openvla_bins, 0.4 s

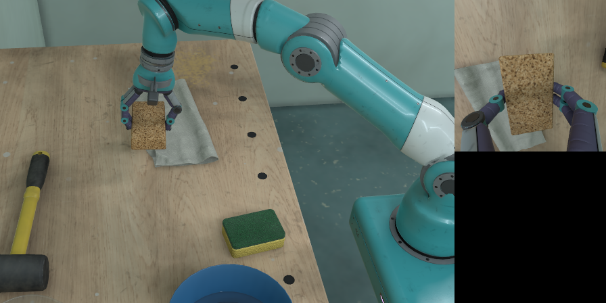R -149 -55 1174, -19 79 58, -98 -9 -19, 57, tips 0 -37 122, 10 34 123, -10 34 123. Camera 840, 4 -73 -68

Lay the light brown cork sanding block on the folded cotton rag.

144 105 175 128 122 122 102 128 128 128 128 128 128 128 128 128
